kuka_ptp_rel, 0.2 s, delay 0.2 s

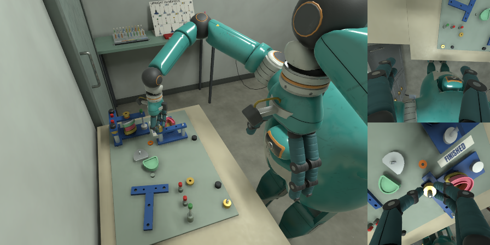R joints 119 81 -111 103 106 -69 164, 483 -326 106, 0 0 -100, -57 -82 0, 19, tips 0 -18 145, 12 17 146, -12 19 146. L joints 127 66 -55 107 -51 115 -7, 342 146 406, 0 0 -100, 0 -100 0, 126, tips 0 75 145, 12 -74 147, -12 -74 147. Torso joints 446. Base. Camera 565 336 707, -21 -72 -66, -95 30 -2

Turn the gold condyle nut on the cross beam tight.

R: PTP_REL {A1 -0.30, A2 0.45, A3 0.66, A4 0.59, A5 -0.42, A6 -0.29, A7 -22.63}
R: GRIP(26.7)
R: SET_middle({middle_x 0.0, middle_y 1.5, middle_z 0.1})
L: PTP_REL {A1 0.12, A2 0.02, A3 0.05, A4 0.02, A5 0.08, A6 0.05, A7 0.09}
